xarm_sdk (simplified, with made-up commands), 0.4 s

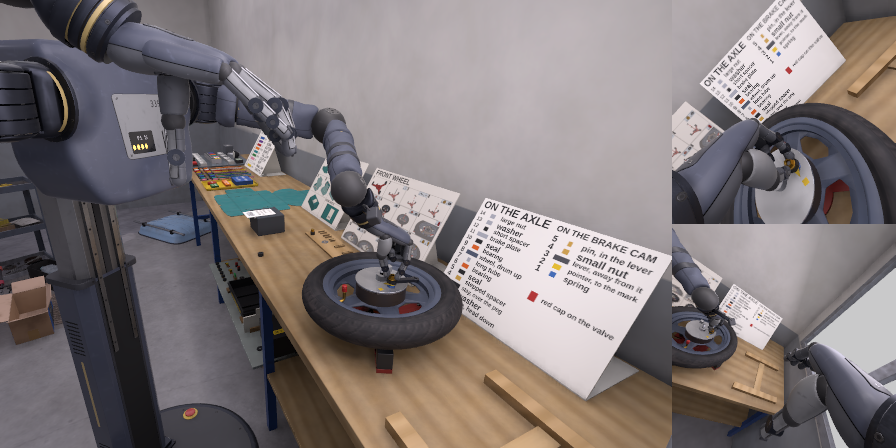R 469 -241 459, 21 15 -97, 79 55 26, 96, tips 15 -11 124, 21 103 125, 4 105 126, -13 105 122, -28 103 103. L 590 161 150, 0 0 -100, -84 -55 0, 0, tips 8 -38 124, 24 -55 125, 7 -44 69, -10 -41 62, -22 -41 55. Base. Camera 694 -568 523, -29 89 -34, 95 32 2
right.set_servo_cartesian([469.5, -241.1, 459.1, 165.1, 0.1, 125.0])
right.set_gripper_position(850)
right.move_thumb(15.2, -10.6, 123.6)
right.move_index(20.9, 103.0, 125.1)
right.move_middle(3.7, 104.8, 125.6)
right.move_ring(-12.8, 105.0, 121.7)
right.move_little(-27.6, 103.1, 102.9)
left.set_servo_cartesian([589.5, 161.2, 150.4, -180.0, 0.2, -56.7])
left.set_gripper_position(0)
left.move_thumb(7.7, -37.5, 123.8)
left.move_index(23.6, -54.8, 125.4)
left.move_middle(6.8, -44.4, 69.1)
left.move_ring(-9.8, -41.0, 62.0)
left.move_little(-22.2, -40.7, 55.5)
base.move(0.0, 0.0, 0.0)

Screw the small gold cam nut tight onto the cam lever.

right.set_servo_cartesian([469.7, -240.8, 459.1, 165.1, 0.1, 125.0])
right.move_thumb(15.2, -10.9, 123.2)
right.move_index(20.9, 104.5, 125.0)
right.move_middle(4.5, 104.8, 125.6)
right.move_ring(-12.8, 105.8, 121.7)
right.move_little(-27.4, 102.8, 103.1)
left.set_servo_cartesian([589.8, 161.5, 150.2, -180.0, 0.1, -56.7])
left.set_gripper_position(25)
left.move_thumb(5.1, -33.0, 123.9)
left.move_index(25.1, -59.4, 125.6)
left.move_middle(6.8, -44.4, 68.3)
left.move_ring(-9.8, -41.0, 61.7)
left.move_little(-21.9, -40.7, 55.1)
base.move(0.0, 0.1, 0.0)
